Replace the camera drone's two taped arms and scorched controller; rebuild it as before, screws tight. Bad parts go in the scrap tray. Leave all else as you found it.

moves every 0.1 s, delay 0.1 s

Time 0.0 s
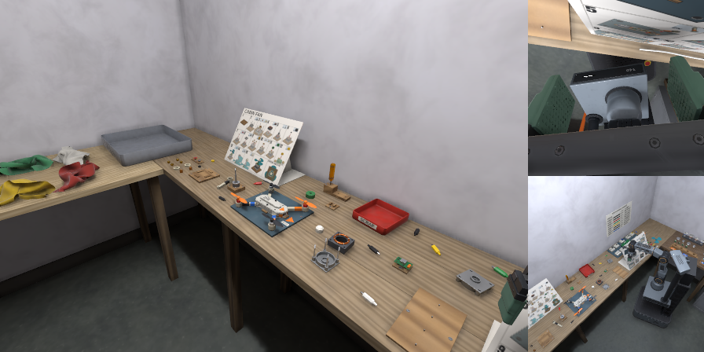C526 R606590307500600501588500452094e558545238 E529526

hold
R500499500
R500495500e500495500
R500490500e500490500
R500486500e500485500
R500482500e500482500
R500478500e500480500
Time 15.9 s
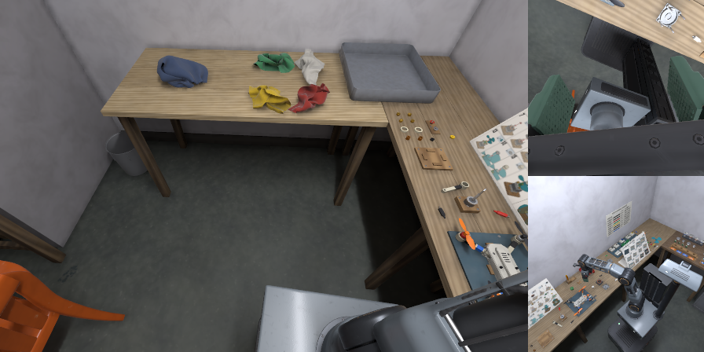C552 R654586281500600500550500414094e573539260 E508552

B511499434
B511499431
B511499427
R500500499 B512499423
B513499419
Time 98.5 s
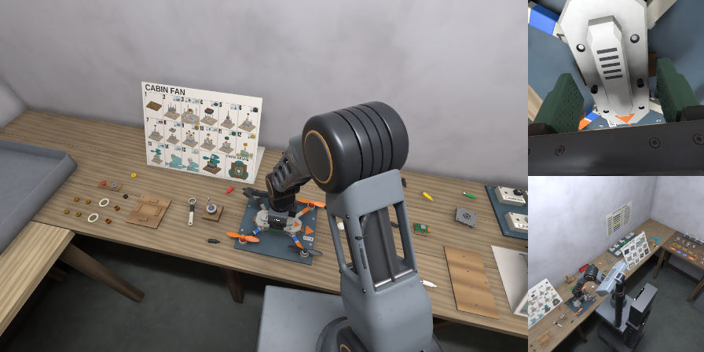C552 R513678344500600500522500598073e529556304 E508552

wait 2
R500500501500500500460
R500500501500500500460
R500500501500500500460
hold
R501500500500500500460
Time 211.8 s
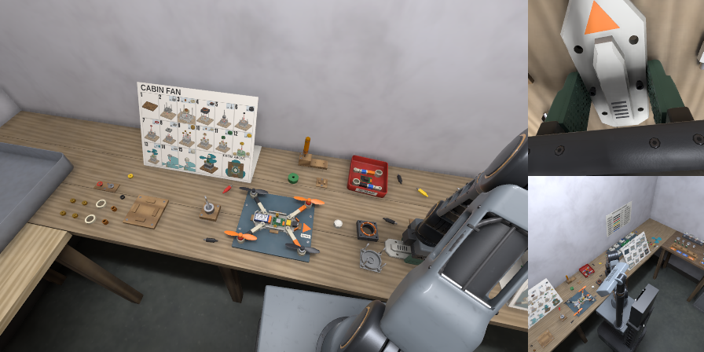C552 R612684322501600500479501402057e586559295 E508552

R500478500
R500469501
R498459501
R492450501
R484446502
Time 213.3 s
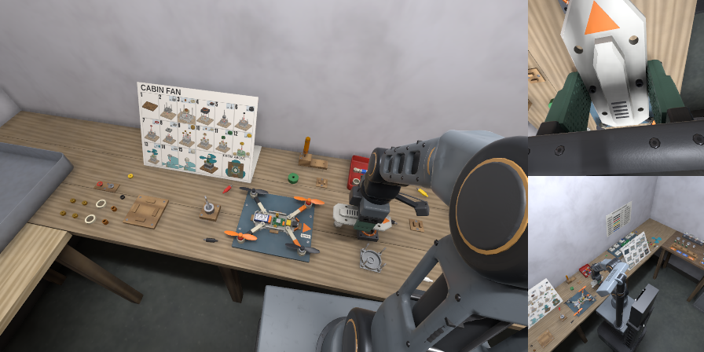C552 R561644329501600501479501402057e550536269 E508552

R438501509
R437501508
R437503508
R439508508
R443519508
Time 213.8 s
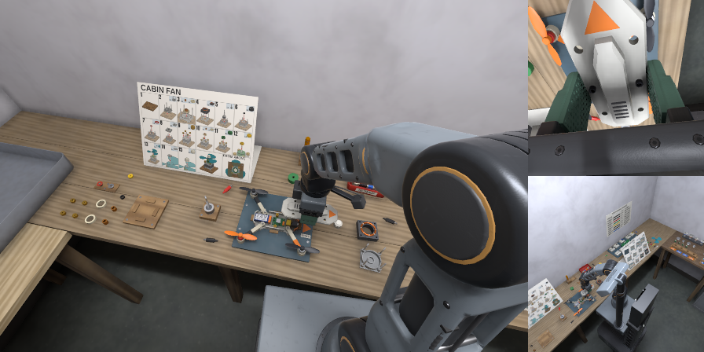C552 R528644334501600501479501402057e543537273 E508552

R448530507
R460541505
R473546503
R486543502
R494533501
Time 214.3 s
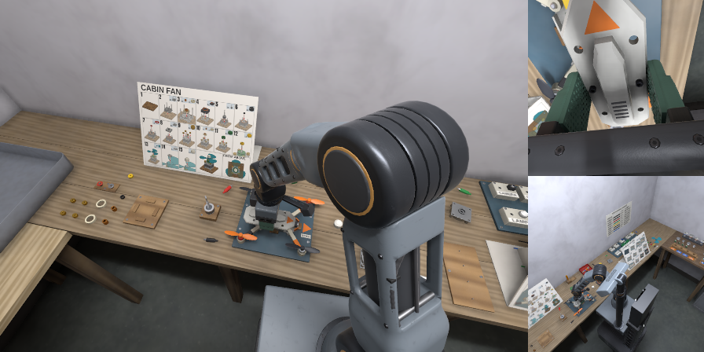C552 R504661337500600500479500402057e529546289 E508552

R498519500
R500507500
hold
hold
hold
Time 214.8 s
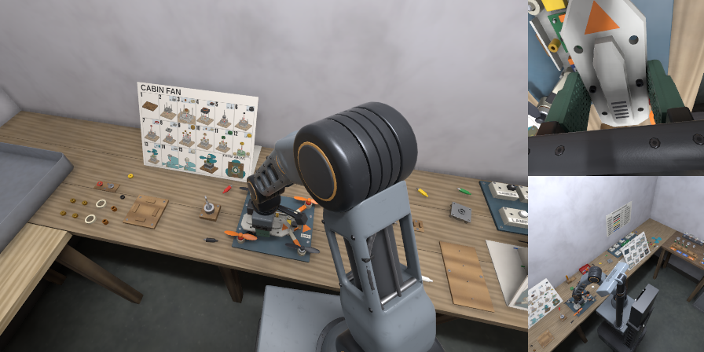C552 R503670337500600501479500402057e525550295 E508552

hold
hold
R500500499
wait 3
R510504511
R520510521500499500500
R521515523
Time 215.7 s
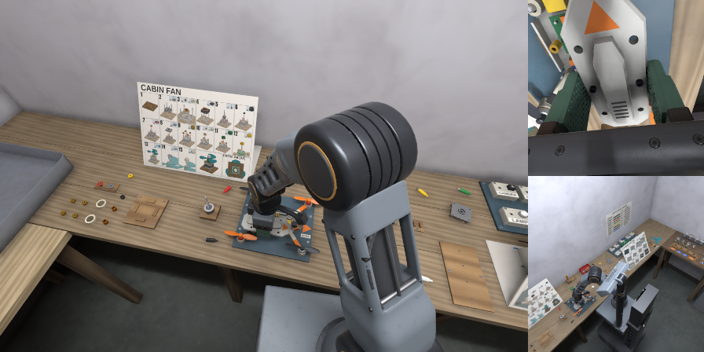C552 R504670339500600501479501402057e526551297 E508552

R516516517
R508510509
hold
hold
hold
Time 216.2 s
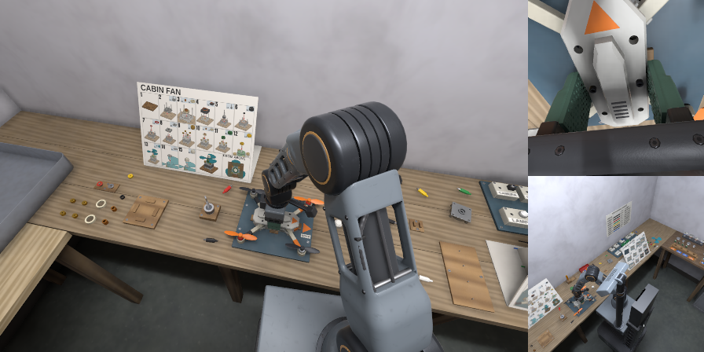C552 R511676346500600500480500402057e528556303 E508552

hold
R500503500
R500506500
R500507500
R500506500
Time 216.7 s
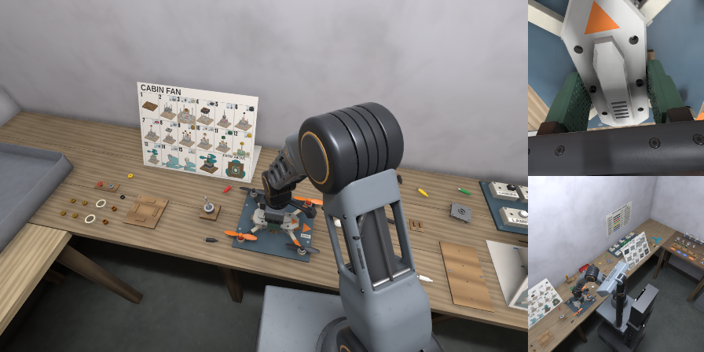C552 R511678346500600501480500402057e528556304 E508552

hold
hold
R501501500500500500521
R500501500
hold
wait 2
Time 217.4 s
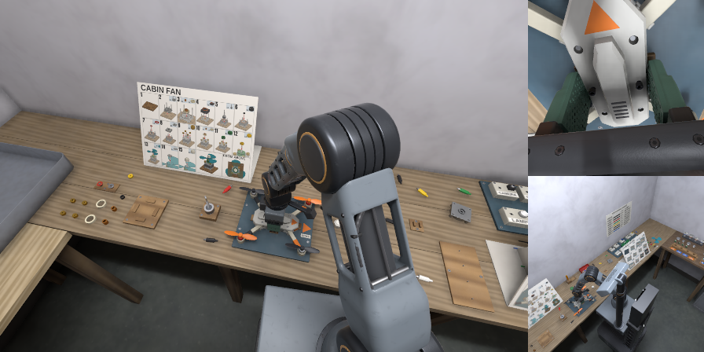C552 R511679346500600501480501402063e527557305 E508552

hold
hold
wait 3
R501488500500500500460
R502475502500497500500
R507469514500482500500
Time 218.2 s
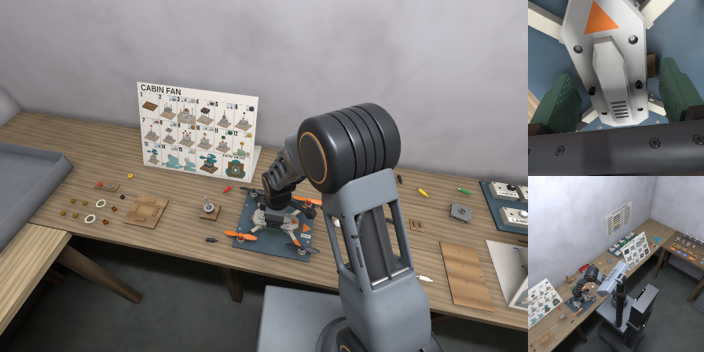C552 R511677346500600500480500402078e528556304 E508552

R514470528500467499500
R521475544500460499500
R527480554500458500500
R530486559500457500500
R530488560500458500500
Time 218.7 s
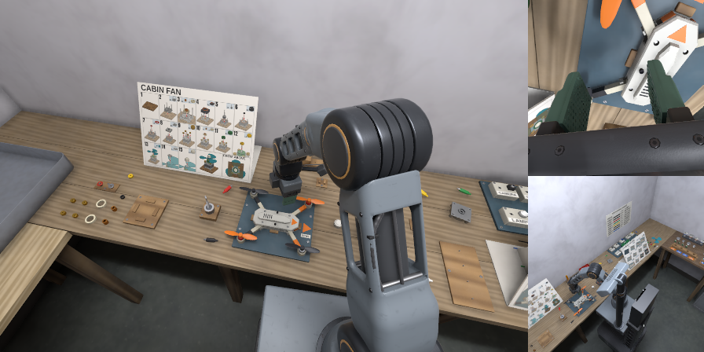C552 R520662364500600501536501407053e535554304 E508552

R529490558500458500500
R527491555500458500500
R523492547501458499500
R518494536501460499500
R509497519501475500500
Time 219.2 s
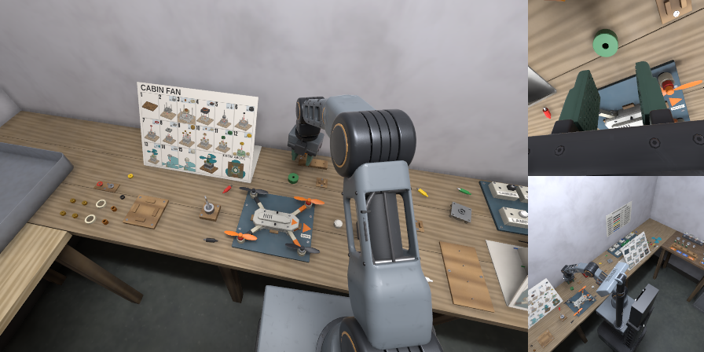C552 R535657393500600501591500459038e541568318 E508552

R502500506500491500500
R499500500
R499500500
R500502503
R504511516501504500500
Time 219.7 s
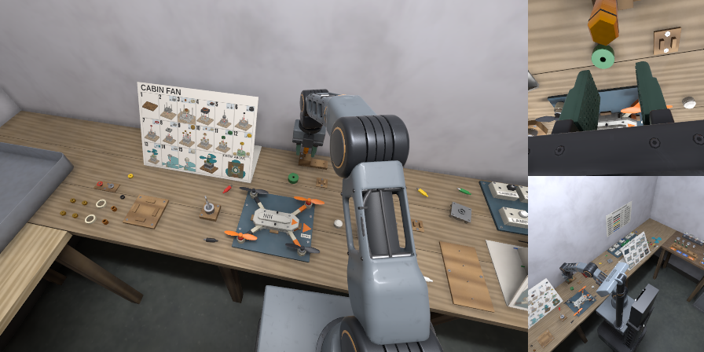C552 R537656398500600501598500481038e543572321 E508552

R507521528501507500500
R508521527
R505513518
R504507512501501500500
R502506510
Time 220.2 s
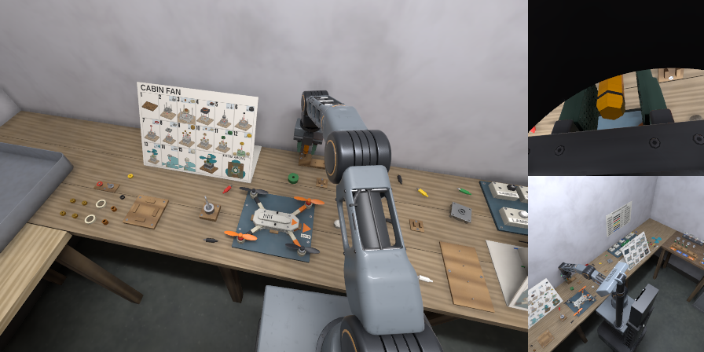C552 R540663408500600501597500475038e544587328 E508552

R502504506
R501501502
hold
hold
R499500500500500500462
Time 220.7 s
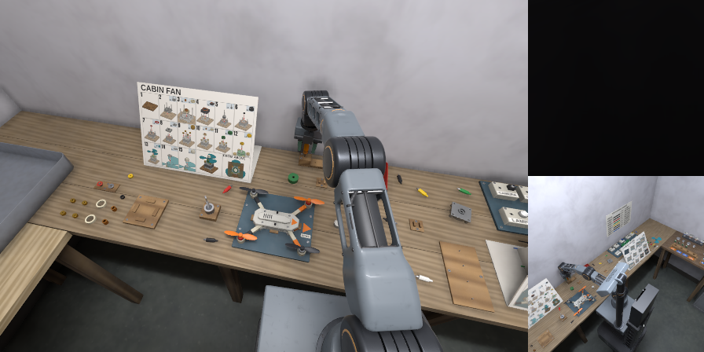C552 R541665411500600502597500474038e544591329 E508552

hold
hold
hold
hold
hold
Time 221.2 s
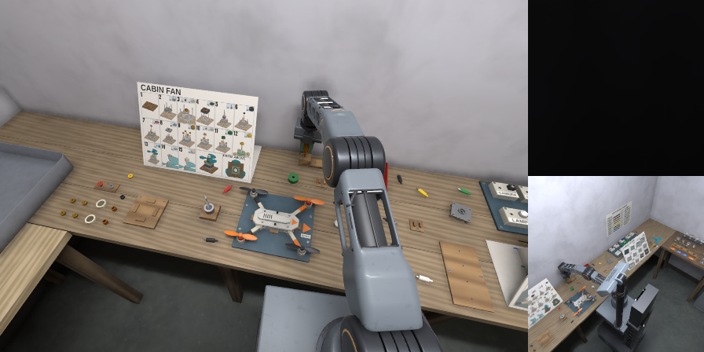C552 R541665411500600502597500474017e544591329 E508552

hold
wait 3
R500489500
R500477500
R500469500
R499469499500496500500
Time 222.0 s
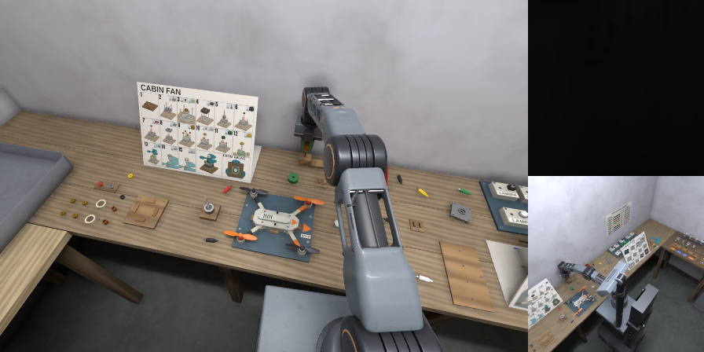C552 R541660411500600502597500474016e544589328 E508552

R496474494500478500500
R492481485499460500500
R488487474499451500500
R485490466500449500500
R482493462500449500500
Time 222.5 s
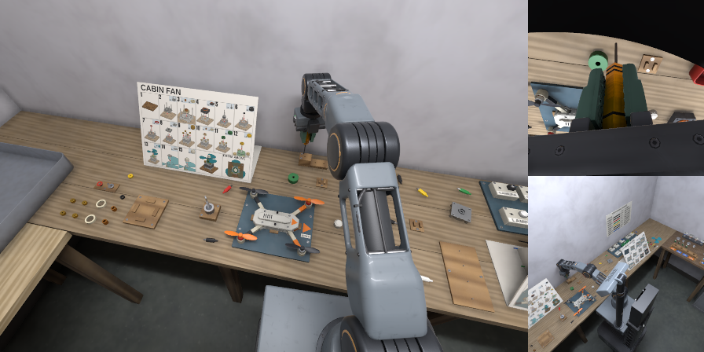C552 R537648405500600502597500524016e543576323 E508552

R481496461499448500500
R482498461499448499500
R483498461499449500500
R483499461499449500500
R483500462500449500500
